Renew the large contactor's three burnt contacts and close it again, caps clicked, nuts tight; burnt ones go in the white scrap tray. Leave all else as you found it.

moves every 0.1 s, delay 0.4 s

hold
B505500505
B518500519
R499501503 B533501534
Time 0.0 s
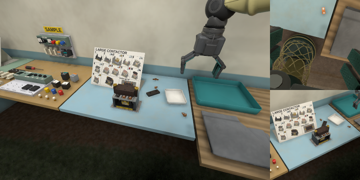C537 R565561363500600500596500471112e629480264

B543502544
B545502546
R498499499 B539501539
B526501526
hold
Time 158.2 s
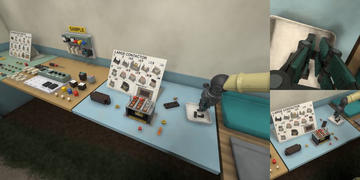C537 R606634388507595530597500476011e656522280

hold
hold
R499500500
R499498500e503503498
R499496500e503502497
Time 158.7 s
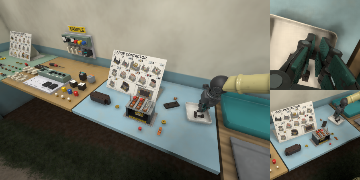C537 R606635388507595530597500476019e656522281

R500489500
R500479500
R496470502499501501500
R492465507498503501500e493487499
R484470515496506501500e484488514
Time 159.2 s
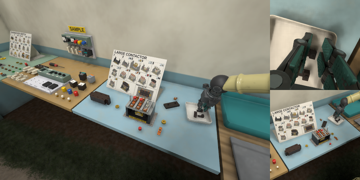C537 R605634388507595530597500476022e657523280

R474479525493510502500e473489532
R466491532491514503500e465494545
R461501536490516504500e460502553
R461511537490516505500e461512553
R462520537491516505500e462520552
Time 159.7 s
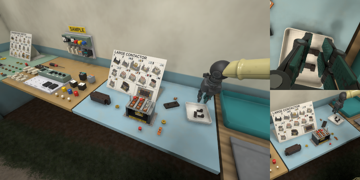C537 R601619393507597525595501470022e653517281

R467525531493513505500e468523543
R474526524495510504500e476522532
R484520515498507503500e486518521
R493511507
R498505502500501501500
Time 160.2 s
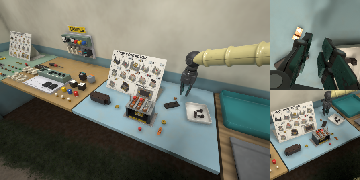C537 R580624412503600504582500443022e632520308

hold
hold
hold
hold
hold
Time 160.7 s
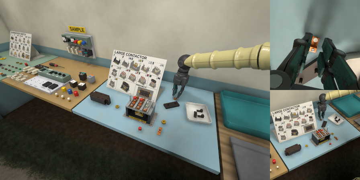C537 R574631418500600500577500436022e625528319

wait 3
R501501500500500499510
R501503500500501499500
R500507501
R499512500
R499515500
R500514500
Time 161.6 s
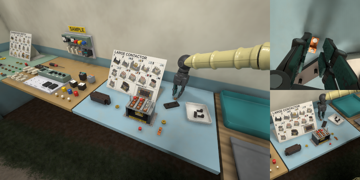C537 R574632418500600500577500436032e625528319

R500509500
R500504500
R500501500
hold
hold
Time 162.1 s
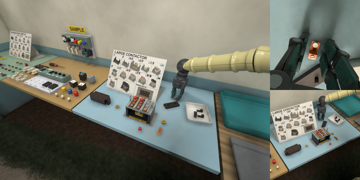C537 R574638418500600500576500435032e624531320

R500500500500500500476
hold
hold
hold
hold
hold
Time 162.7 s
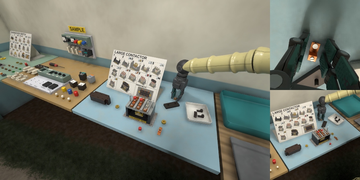C537 R574639418500600500576500435028e624531321

R500498500
R500495500e503500498
R500487499e504497496
R500477499500499500500
R500470500500493500500
R501471501500484500500
R505479502500472500500e510502494
